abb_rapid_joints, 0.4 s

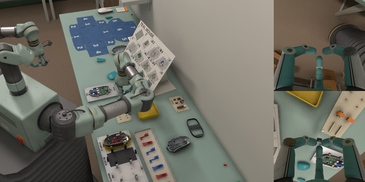R joints 80 25 -81 89 -138 116 65, 536 -112 60, 0 0 -100, -76 64 0, 11, tips 0 -16 133, 12 8 133, -10 5 131. L joints 113 75 -110 123 -119 107 -61, 372 383 133, 0 0 -100, 28 -96 0, 18, tips 0 17 133, 14 -9 133, -15 -9 132. Torso joints 313. Base. Camera -339 -817 1175, 59 41 -70, 59 -81 1
T_ROB_R: MoveAbsJ [80.0,25.3,-81.2,89.4,-138.0,115.9,64.5], vmax, fine, tool0;
T_ROB_R: g_MoveTo 11.4;
T_ROB_R: Set_thumb [0.0,-15.5,132.8];
T_ROB_R: Set_index [11.9,7.9,132.5];
T_ROB_R: Set_middle [-9.8,5.5,130.5];
T_ROB_L: MoveAbsJ [112.7,75.5,-109.7,123.1,-118.7,107.5,-61.4], vmax, fine, tool0;
T_ROB_L: g_MoveTo 17.9;
T_ROB_L: Set_thumb [0.0,17.1,132.5];
T_ROB_L: Set_index [14.5,-8.5,132.9];
T_ROB_L: Set_middle [-14.8,-8.5,132.4];
Set_torso [312.8];
Set_base [0.0,0.0,0.0];

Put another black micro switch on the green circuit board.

T_ROB_R: MoveAbsJ [79.3,7.1,-79.3,75.2,-143.1,118.1,85.6], vmax, fine, tool0;
T_ROB_R: g_MoveTo 0.0;
T_ROB_R: Set_thumb [0.0,-12.6,131.2];
T_ROB_R: Set_index [9.7,3.9,130.4];
T_ROB_R: Set_middle [-9.3,5.8,129.9];
T_ROB_L: MoveAbsJ [112.7,75.5,-109.7,123.2,-118.7,107.5,-61.3], vmax, fine, tool0;
T_ROB_L: g_MoveTo 18.4;
T_ROB_L: Set_thumb [0.0,16.9,132.7];
T_ROB_L: Set_index [15.1,-8.7,132.8];
T_ROB_L: Set_middle [-15.0,-8.6,132.6];
Set_base [0.0,-0.1,0.0];
